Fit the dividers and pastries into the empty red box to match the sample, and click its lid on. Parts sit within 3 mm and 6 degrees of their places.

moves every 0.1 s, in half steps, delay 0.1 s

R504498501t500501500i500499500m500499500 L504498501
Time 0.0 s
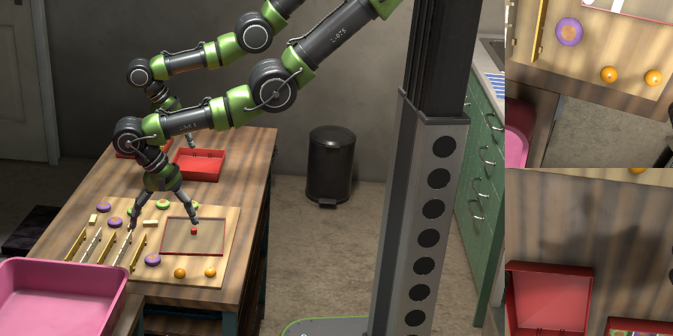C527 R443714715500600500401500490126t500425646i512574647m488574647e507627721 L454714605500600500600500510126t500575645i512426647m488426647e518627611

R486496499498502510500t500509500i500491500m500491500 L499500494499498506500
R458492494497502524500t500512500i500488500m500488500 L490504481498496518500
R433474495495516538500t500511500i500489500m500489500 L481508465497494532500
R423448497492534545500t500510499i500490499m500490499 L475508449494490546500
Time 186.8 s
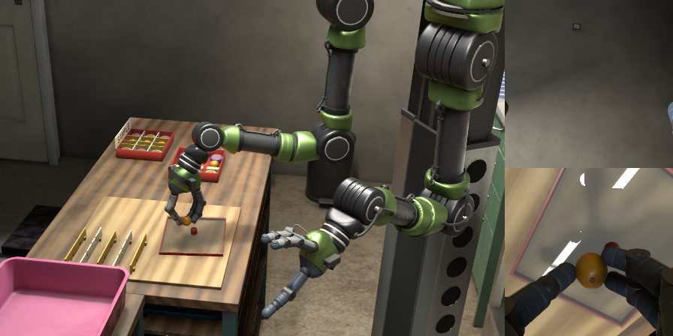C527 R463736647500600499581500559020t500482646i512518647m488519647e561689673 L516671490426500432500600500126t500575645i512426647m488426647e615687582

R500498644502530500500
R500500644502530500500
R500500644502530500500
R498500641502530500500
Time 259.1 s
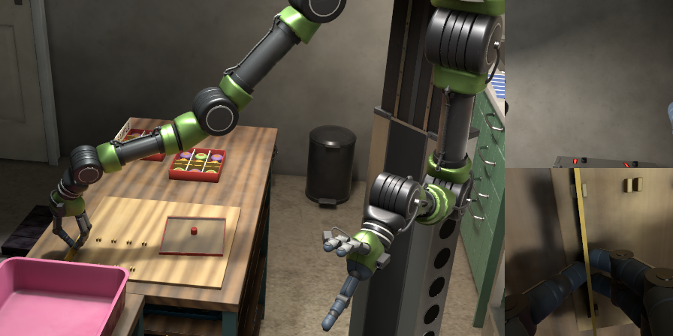C527 R393745624510600499599490489000t500491645i512507647m488507647e483658646 L540664475444500417500600500126t500575645i512426647m488426647e616680587

R502472500
R503448505
R516432530500506500500
R531430561500514500500
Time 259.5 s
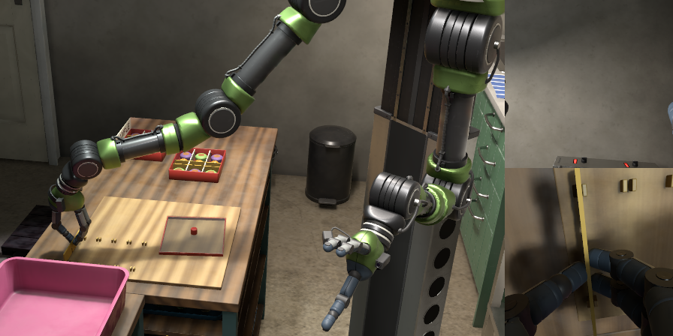C527 R393739625509600499599491489000t500492645i512507646m488507647e485660647 L540664475444500417500600500126t500575645i512426647m488426647e616680587

R549448591500522500500
R558468612498526500500
R563486625498532498500
R565494630498536498500
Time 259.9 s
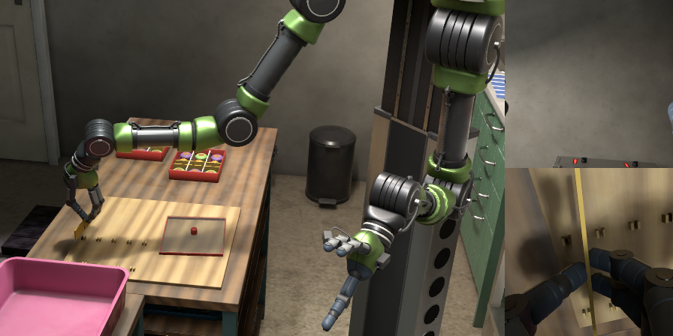C527 R400731640509600497597491477000t500492645i512507646m488507647e496668653 L540664475444499417500600500126t500575645i512426647m488426647e616680587

R566498630500540500500
R567500628500540500500
R567498628500544500500
R565498628500546500500
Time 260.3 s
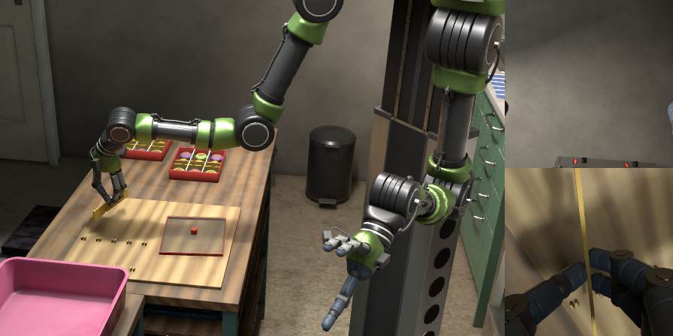C527 R412731662507600494589491456000t500492645i512507646m488507647e508675661 L540664475444500417500600500126t500575645i512426647m488426647e616680587

R565498628500546500500
R565500628500548500500
R565500628500548500500
R565500628500550500500
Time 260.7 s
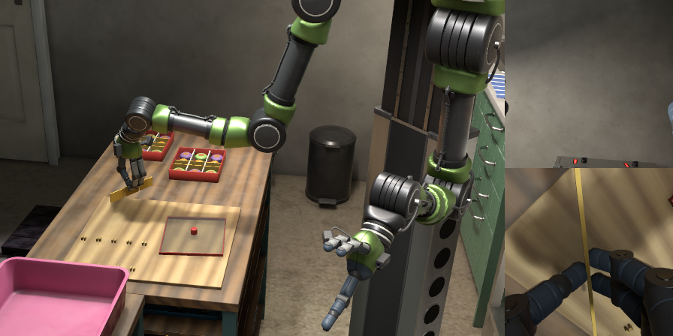C527 R423731684505599491573490433000t500492645i512507646m488507647e518678666 L540664475444499417500600500126t500575645i512426647m488426647e616680587

R565498626500550500500
R567498626500550500500
R567498628500548500500
R567498628502548500500
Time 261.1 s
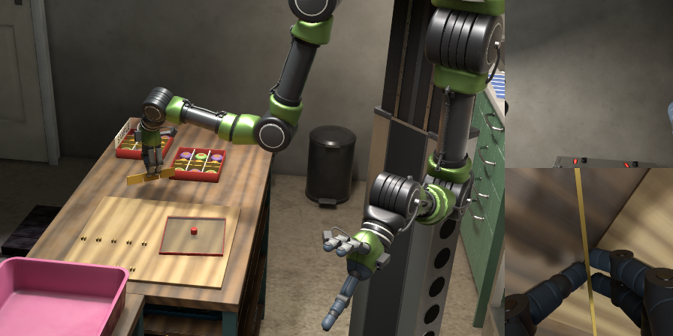C527 R434731705502599489550490414000t500492645i512507646m488507647e523679669 L540664475444499417500600500126t500575645i512426647m488426647e616680587

R565498628502546500500
R565498628502544500500
R565498628502544500500
R565498628502542502500
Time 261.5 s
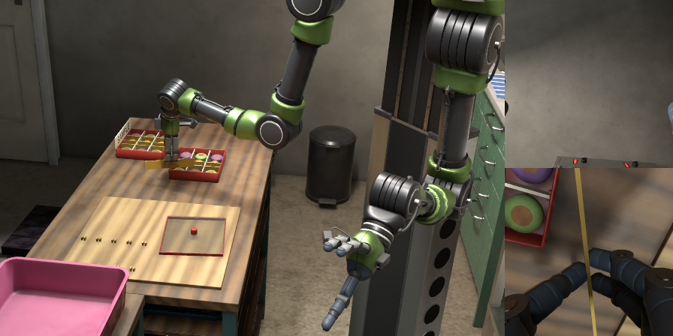C527 R445731727498599489525490404000t500492645i512507646m488507647e525679673 L540664475444500417500600500126t500575645i512426647m488426647e616680587

R565500626500538502500
R565500626500534500500
R561502619502530500500
R557508608502526500500
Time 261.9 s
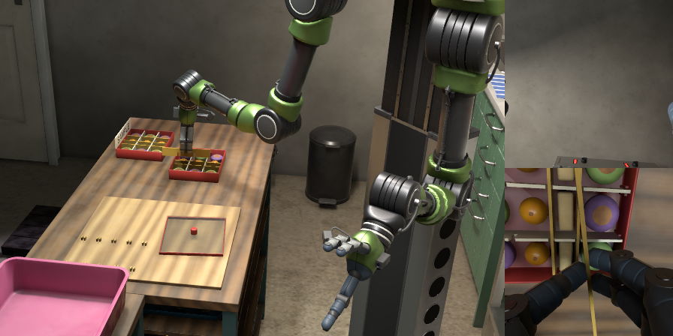C527 R456731749495599489503489401000t500492645i512507646m488507647e524678679 L540664475444499417500600500126t500575645i512426647m488426647e616680587

R546514586502520500500
R535518563502514500500
R521514536
R511508515
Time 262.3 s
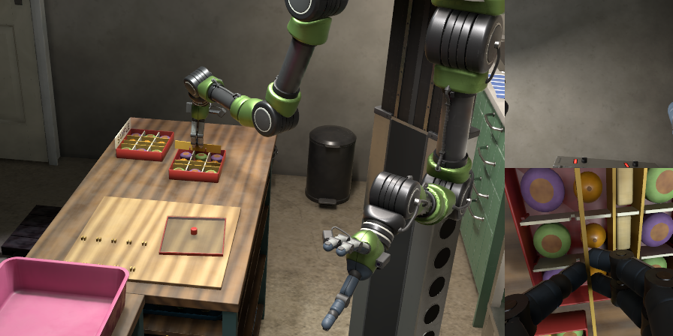C527 R463733762493599490492490401000t500492645i512507646m488507647e523676686 L540664475444499417500600500126t500575645i512426647m488426647e616680587

hold
hold
hold
R502500498
R502506498500500498500
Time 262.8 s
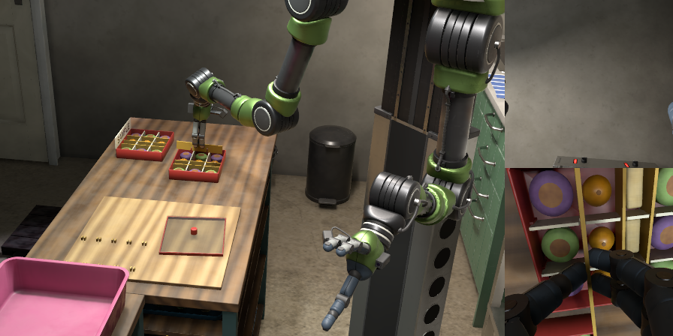C527 R464735764493599491491491401000t500492645i512507646m488507647e523676687 L540664475444499417500600500126t500575645i512426647m488426647e616680587

R502510498
R500512498
R502512498
R502510498
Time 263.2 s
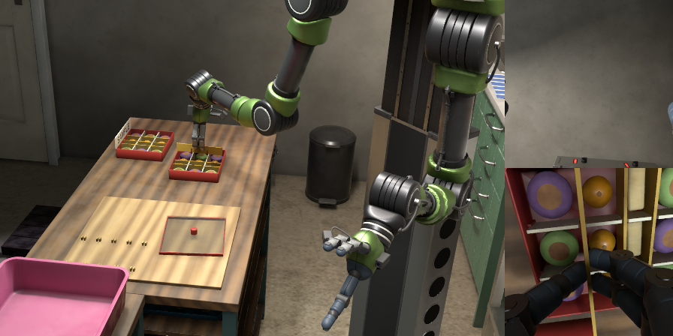C527 R464737764494599491491491401000t500492645i512507646m488507647e522676687 L540664475444499417500600500126t500575645i512426647m488426647e616680587

R506510499t500510496m500490496
R506508499
R506508499
R502510498
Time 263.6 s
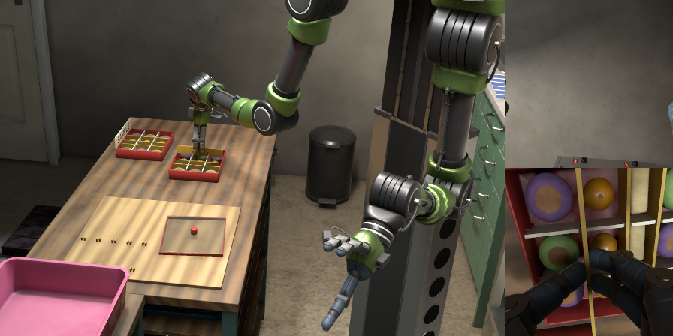C527 R464739764494599491491491401000t500491645i512507646m488506647e523676687 L540664475444499417500600500126t500575645i512426647m488426647e616680587

R500510500501500496500
R498512500499500494500
R498512500500500492500
R498512500499500494500
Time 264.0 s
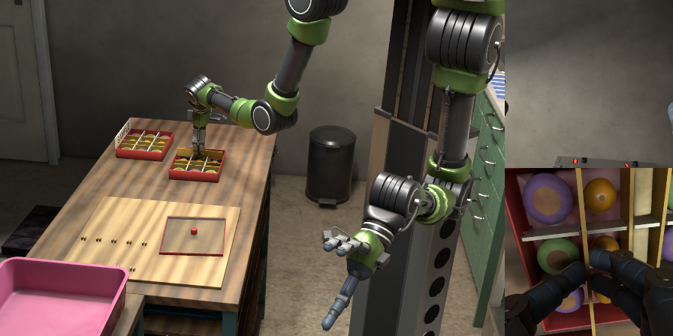C527 R464741764497600491491491401000t500491645i512507646m488506647e522676687 L540664475444499417500600500126t500575645i512426647m488426647e616680587

R500512498
R502510500500500498500
R502510498
hold
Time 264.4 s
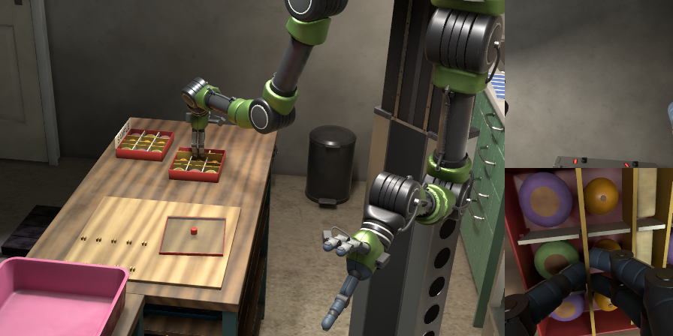C527 R464743764499600491491491401000t500491645i512507646m488506647e520675688 L540664475444499417500600500126t500575645i512426647m488426647e616680587

hold
hold
Rt500508497i500494498m500493497
Rt500503499i500498499m500498499
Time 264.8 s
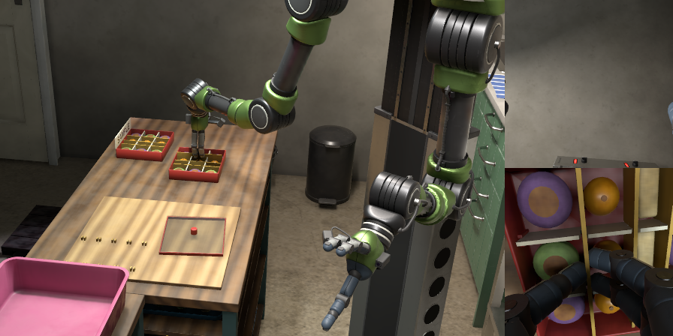C527 R464744764500600491491491401000t500491645i512507646m488506647e520675688 L540664475444499417500600500126t500575645i512426647m488426647e616680587

Rt500499500i500501500m500501500
Rt500498500i500502500m500502500
Rt500497500i500503500m500503500
Rt500496500i500504500m500504500
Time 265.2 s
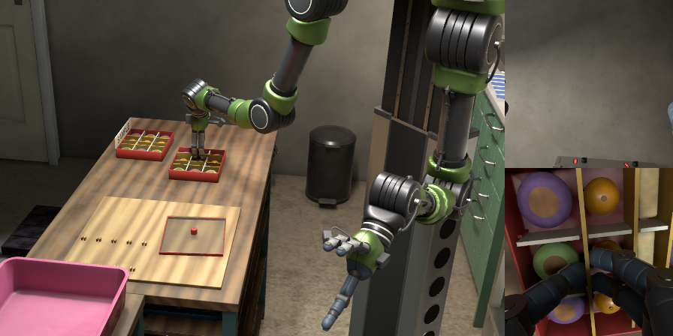C527 R464744764500600491491491401002t500489646i512509647m488508647e520675688 L540664475444499417500600500126t500575645i512426647m488426647e616680587

Rt500495500i500505500m500506500
Rt500497500
hold
Rm500501500
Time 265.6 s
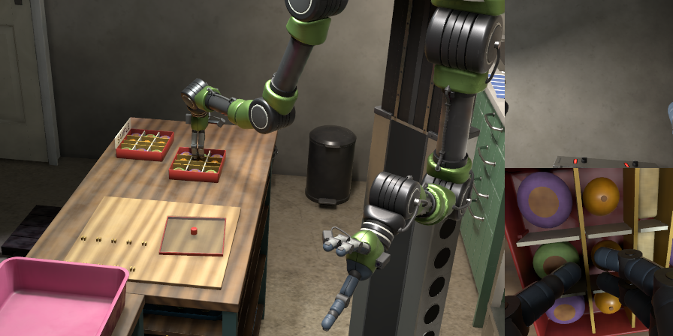C527 R464744764500600491491491401012t500485646i512513647m488514647e520675688 L540664475444499417500600500126t500575645i512426647m488426647e616680587

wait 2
R503476497t500493500i500507500m500507500
R503454488
R504446456500496500500
R507454417500494500500
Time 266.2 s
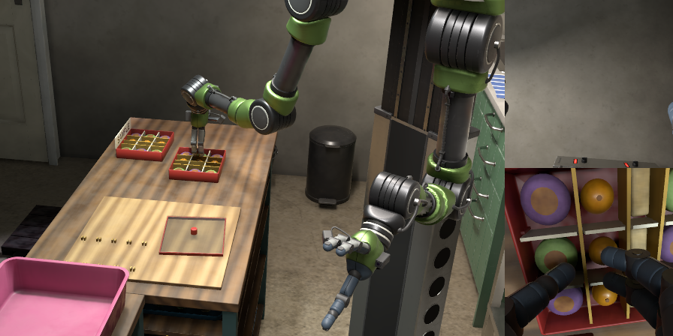C527 R464739763499600491491491401023t500479646i512519647m488519647e521676688 L540664475444499417500600500126t500575645i512426647m488426647e616680587

R508470385502490500500
R509482371502488500500
R509492364502486498500
R509496363502484498500
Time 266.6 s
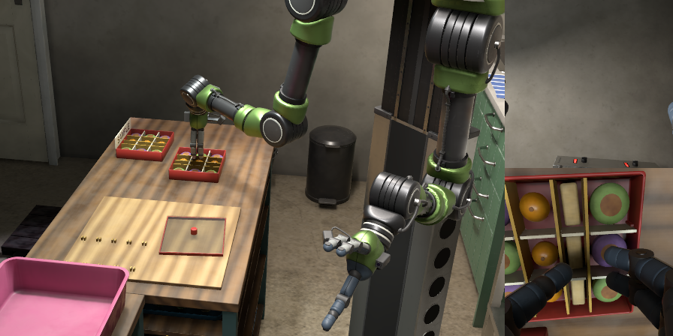C527 R464734744500600493497493400026t500478646i512521647m488521647e528679676 L540664475444500417500600500126t500575645i512426647m488426647e616680587

R509498364502484500500
R511498365502484500500
R509500364502482500500
R509500364502482500500
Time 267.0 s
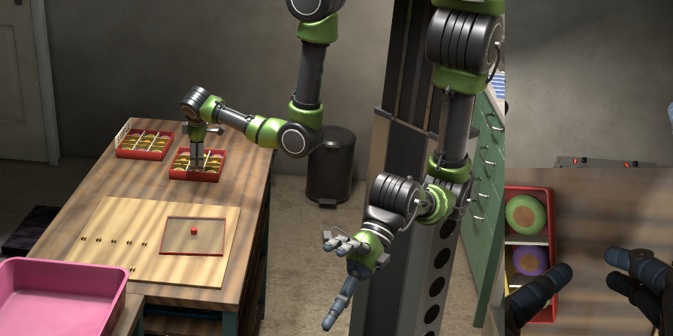C527 R465734721501600495506495400026t500478646i512521647m488521647e540681665 L540664475444500417500600500126t500575645i512426647m488426647e616680587

R509500364502482500500
R508500366500482502500
R508500366500482502500
R508500366500482502500
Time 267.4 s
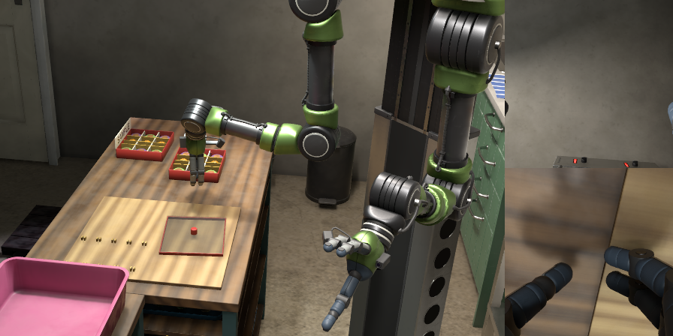C527 R466734698501600497517497401026t500478646i512521647m488521647e551681661 L540664475444500417500600500126t500575645i512426647m488426647e616680587

R509500364502482500500
R509500364502484500500
R509502364500484500500
R508506366500486500500
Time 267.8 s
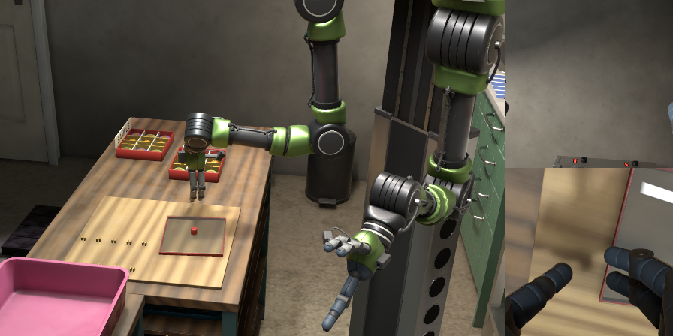C527 R467734677500600499526499403026t500478646i512521647m488521647e557680664 L540664475444500417500600500126t500575645i512426647m488426647e616680587

R508512377500488500500
R505516388500490502500
R505524415498492502500
R503530441
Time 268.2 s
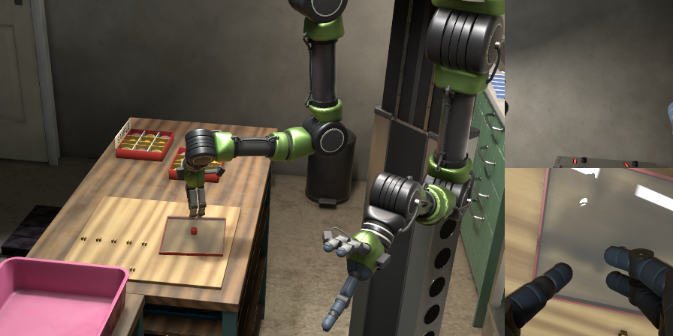C527 R468736654500600501534501406026t500478646i512521647m488521647e555681668 L540664475444500417500600500126t500575645i512426647m488426647e616680587

R501524467
hold
hold
hold
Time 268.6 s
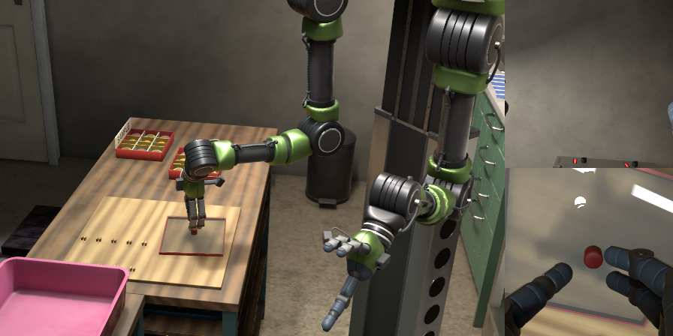C527 R468740648500600500535500406026t500478646i512521647m488521647e553681668 L540664475444500417500600500126t500575645i512426647m488426647e616680587

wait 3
R502500502
hold
hold
R502502500
R502506500
R502510500
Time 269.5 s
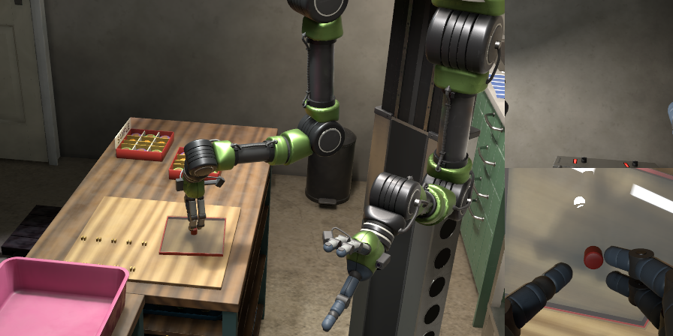C527 R468740648500600500535500406026t500478646i512521647m488521647e553681668 L540664475444500417500600500126t500575645i512426647m488426647e616680587

R502512500500498500500
R502512500
R504514501
R504514501
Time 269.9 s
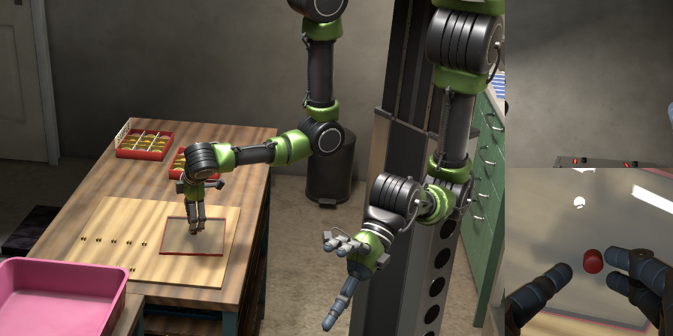C527 R468742648500600500536500407026t500478646i512521647m488521647e553681668 L540664475444500417500600500126t500575645i512426647m488426647e616680587

R502514500
R502512500
R500508502
R502504502
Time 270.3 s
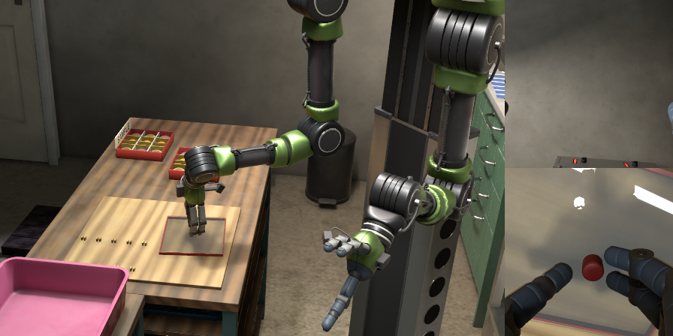C527 R468745648500600500536500407026t500478646i512521647m488521647e553681668 L540664475444500417500600500126t500575645i512426647m488426647e616680587

hold
R502500500
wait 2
Rt500506500i500494500m500494500
hold
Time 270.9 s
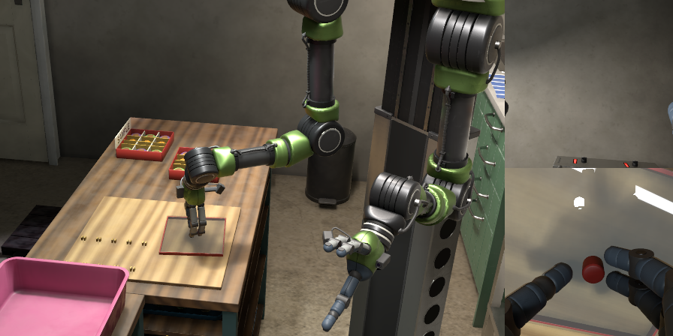C527 R468745648500600500536500407026t500478646i512521647m488521647e553681668 L540664475444500417500600500126t500575645i512426647m488426647e616680587

Rt500506500m500494500
Rt500506500i500494500m500493500
Rt500506500i500494500m500494500
Rt500506500i500494500m500493500
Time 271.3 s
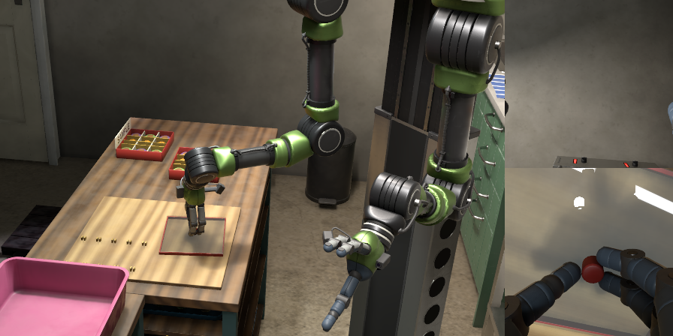C527 R468745648500600500536500407011t500486646i512514647m488514647e553681668 L540664475444500417500600500126t500575645i512426647m488426647e616680587

Rt500503499i500497499m500497499
Rt500509495i500493496m500493496
Rt500514492i500489494m500488494
Rt500516492i500487494m500487494
R502488502i500488495
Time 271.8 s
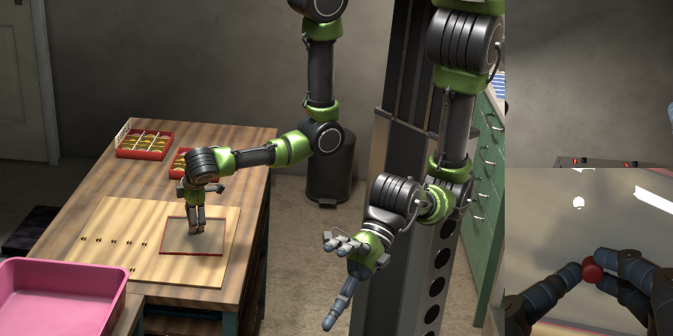C527 R468745648500600500536500407007t500488645i512512646m488512647e553681668 L540664475444500417500600500126t500575645i512426647m488426647e616680587

R502466502
R501444515
R497434547
R495438585500502498500
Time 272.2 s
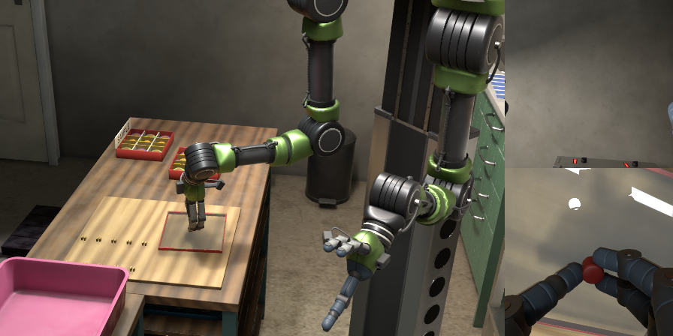C527 R468741648500600500536500407006t500488645i512512646m488511647e553681668 L540664475444500417500600500126t500575645i512426647m488426647e616680587

R494456616
R492474632502504498500
R493488638
R492494642504504501500
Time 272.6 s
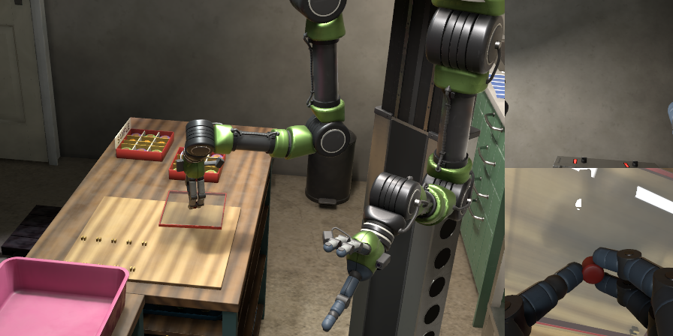C527 R467733665501600499535499406006t500488645i512512646m488511647e557680666 L540664475444499417500600500126t500575645i512426647m488426647e616680587

R492498642504504501500
R492500642504504499500
R492500644504504499500
R492500644504504499500
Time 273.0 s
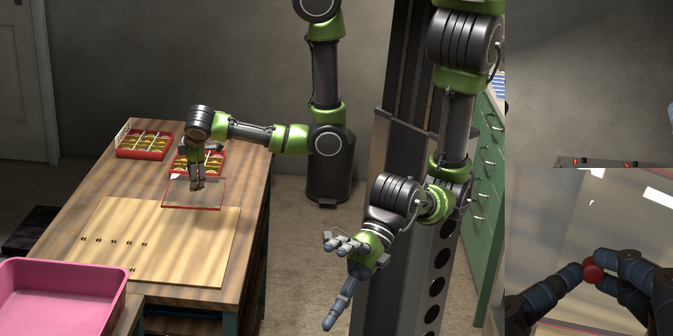C527 R466732689501600500533500405006t500488645i512512646m488511647e556681662 L540664475444500417500600500126t500575645i512426647m488426647e616680587

R492500644504504499500
R492498644502504500500
R492498644502504500500
R492498644504504499500
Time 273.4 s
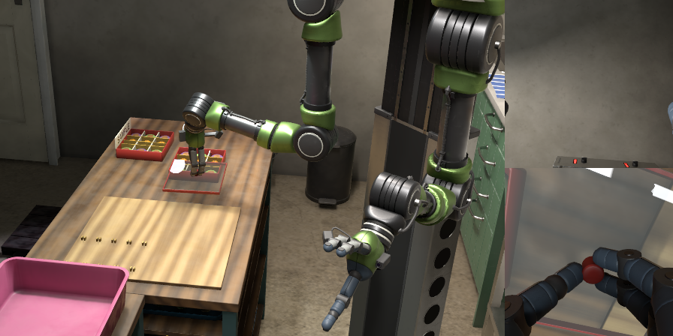C527 R465732713502600501530500405006t500488645i512512646m488511647e548681661 L540664475444500417500600500126t500575645i512426647m488426647e616680587

R492500642504504499500
R491502637
R493504630502504500500
R494506616
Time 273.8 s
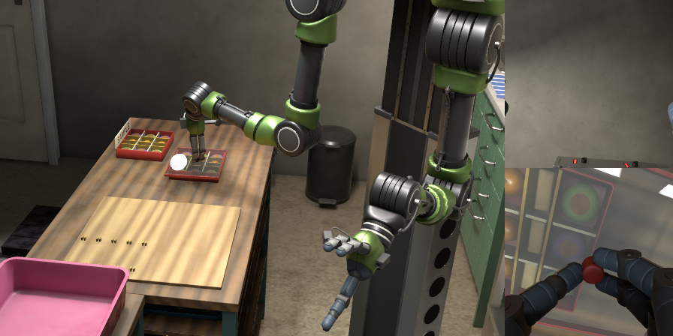C527 R463732737503600502528501404006t500488645i512512646m488511647e536681668 L540664475444500417500600500126t500575645i512426647m488426647e616680587

R495512591
R498514563
R499510533
R501502515502500500500
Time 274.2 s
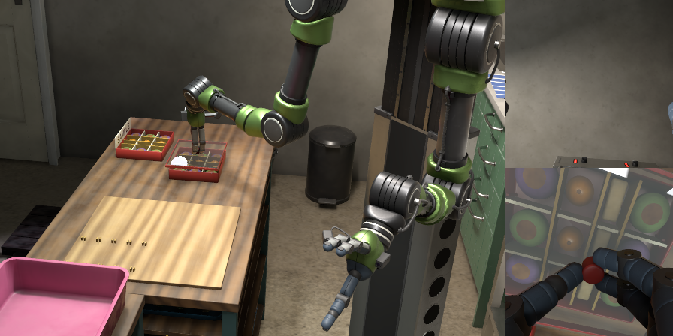C527 R462734754503600502527501404006t500488645i512512646m488511647e528679677 L540664475444499417500600500126t500575645i512426647m488426647e616680587

hold
hold
R502498498
hold
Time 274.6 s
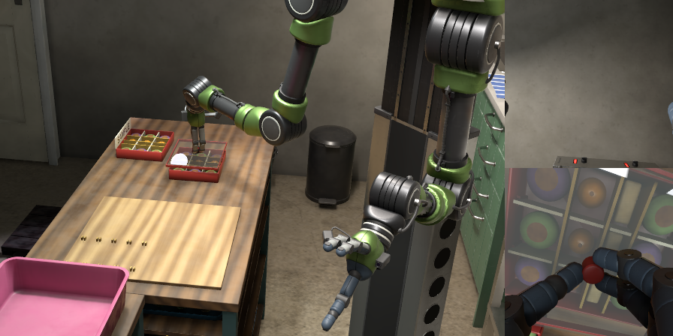C527 R462735756503600503527502404006t500488645i512512646m488511647e528679678 L540664475444500417500600500126t500575645i512426647m488426647e616680587

hold
hold
R503498497
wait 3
R502508500498498498500
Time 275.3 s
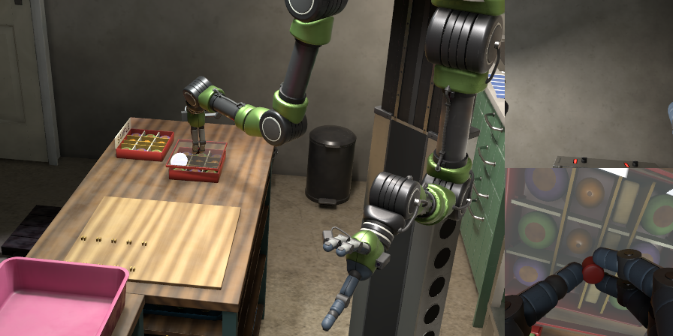C527 R462735756503600503527502404006t500488645i512512646m488511647e528679678 L540664475444500417500600500126t500575645i512426647m488426647e616680587

R502518500497496497500
R502518500
R502514500498496500500
hold
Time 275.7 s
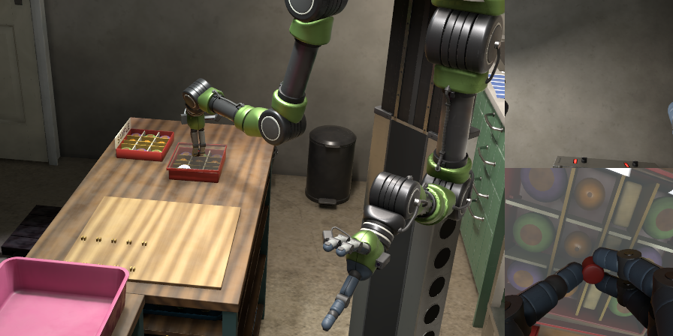C527 R462738756504600501529500404006t500488645i512512646m488511647e527679678 L540664475444500417500600500126t500575645i512426647m488426647e616680587

R503502503
hold
R505498503
R504502501498500502500
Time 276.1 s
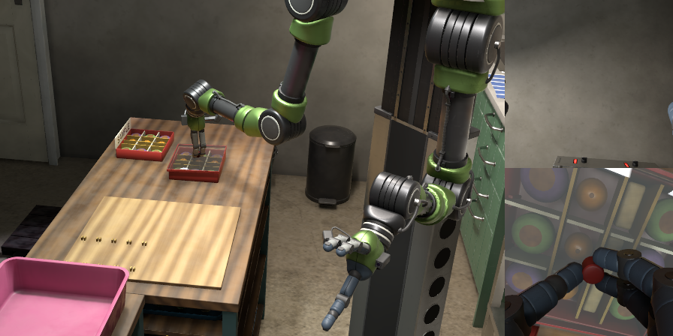C527 R462739756504600501530500404006t500488645i512512646m488511647e527679679 L540664475444499417500600500126t500575645i512426647m488426647e616680587

R504504501497500503500
R504506501495500505500
R504506501497500505500
R502506500
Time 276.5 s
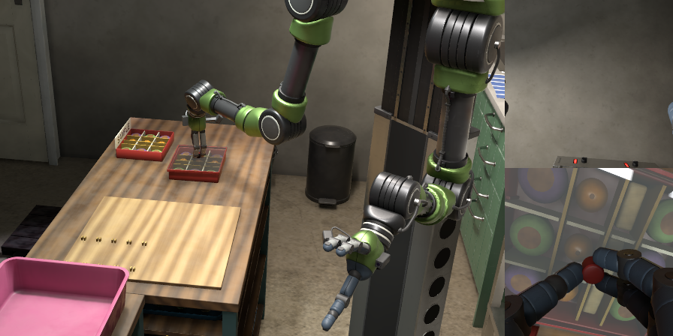C527 R463740756502600499530498404006t500488645i512512646m488511647e527679679 L540664475444500417500600500126t500575645i512426647m488426647e616680587

hold
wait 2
R502502498
R502504498498500502500
R502508498
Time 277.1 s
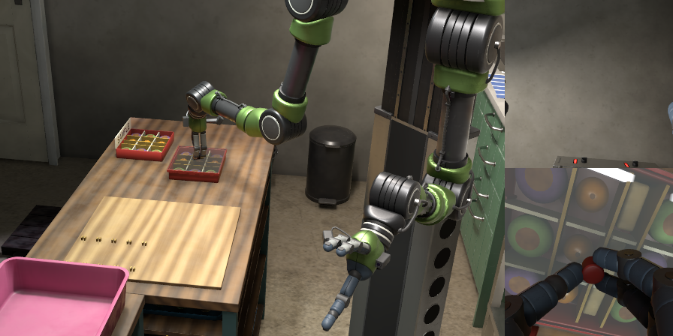C527 R463741756501600499530498404006t500488645i512512646m488511646e528679679 L540664475444499417500600500126t500575645i512426647m488426647e616680587

R502510500
R502512498
R502514498
R502516498t500513495i500488495m500487495
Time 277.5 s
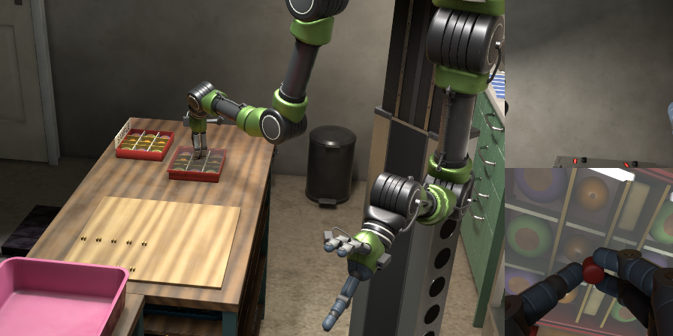C527 R463741756500600498530498405006t500488644i512512646m488511646e528679679 L540664475444500417499600500126t500575645i512426647m488426647e616680587

R502518498
R502520498
R502522498
Rt500514493
hold
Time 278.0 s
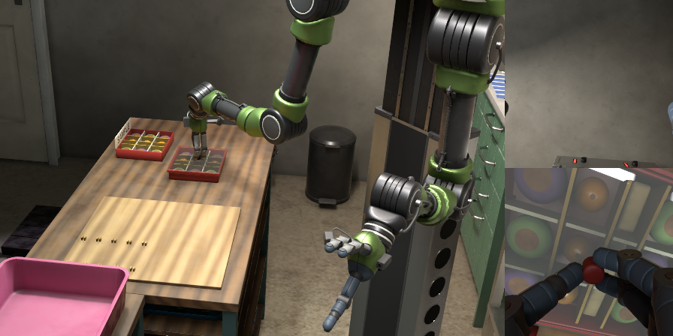C527 R463741756500600498530498405006t500489644i512512646m488511646e528679679 L540664475444500417499600500126t500575645i512426647m488426647e616680587

hold
R500514500
R500508500
R500502500
R500498498
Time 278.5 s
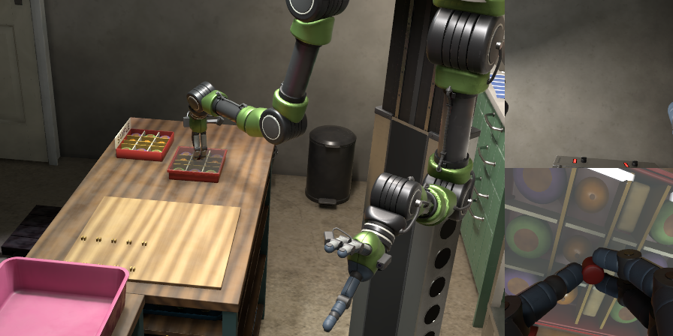C527 R463741756501600498530498405006t500488644i512512646m488511646e528679679 L540664475444500417499600500126t500575645i512426647m488426647e616680587

R500496498
R500494500
R502494500
hold
hold
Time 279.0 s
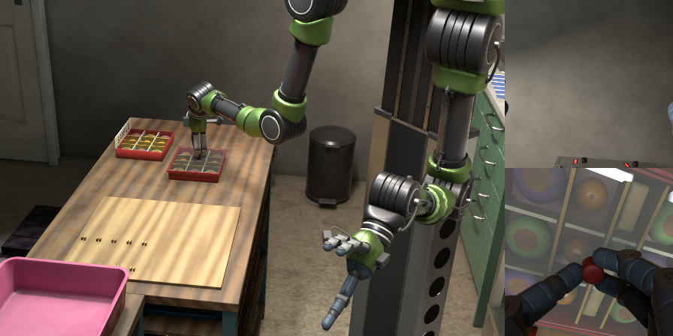C527 R463741756501600497530497405006t500488644i512512646m488511646e528679679 L540664475444499417500600500126t500575645i512426647m488426647e616680587

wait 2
Rt500508497i500494498m500494498
Rt500500499i500499500m500499500
Rt500499500i500501500m500501500
Rt500498500i500503500m500503500
Rt500497500i500504500m500504500
